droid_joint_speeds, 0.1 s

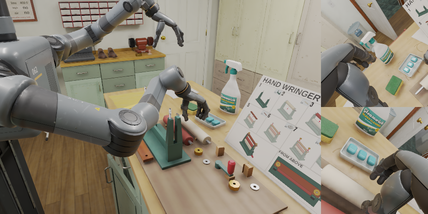R joints 63 21 -64 84 32 -73 62, 640 86 86, 1 0 -100, 97 22 1, 44, tips 17 16 124, 26 76 125, 6 77 125, -15 78 121. L joints 62 80 -30 118 77 -89 50, 569 253 366, 0 0 -100, -100 0 0, 96, tips 17 13 122, 29 -106 123, 6 -107 125, -18 -107 121. Torso joints 692. Base. Camera 365 -676 503, 16 89 -42, 98 -19 -2

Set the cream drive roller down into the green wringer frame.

[0.01, -0.05, -0.02, -0.08, -0.01, 0.04, 0.00, 0.54, -0.009, -0.016, 0.000, -0.001, 0.028, -0.003, 0.000, 0.017, 0.000, 0.000, 0.000, 0.000, 0.00, 0.00, 0.00, -0.01, 0.00, 0.01, -0.01, 0.00, 0.000, 0.000, 0.000, 0.000, 0.000, 0.000, 0.000, 0.000, 0.000, 0.000, 0.000, 0.000, 0.000, 0.000, 0.000, 0.00]
